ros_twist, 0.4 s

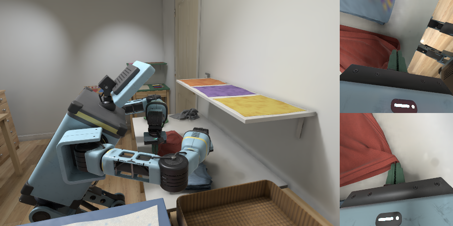R 614 -98 27, 26 45 -86, 96 -17 21, 2. L 361 -62 67, -3 12 -99, -100 7 4, 2. Base. Camera 234 -948 598, 22 92 -33, 97 -24 -1

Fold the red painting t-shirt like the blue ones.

right_twist: {linear: {x: 0.000, y: 0.000, z: 0.000}, angular: {x: 0.00, y: 0.00, z: 0.00}}
right_gripper: {position: 0.000}
left_twist: {linear: {x: 0.072, y: -0.010, z: -0.012}, angular: {x: -0.03, y: -0.06, z: 0.00}}
left_gripper: {position: 0.004}
cmd_vel: {linear: {x: 0.000, y: 0.000}, angular: {z: 0.000}}
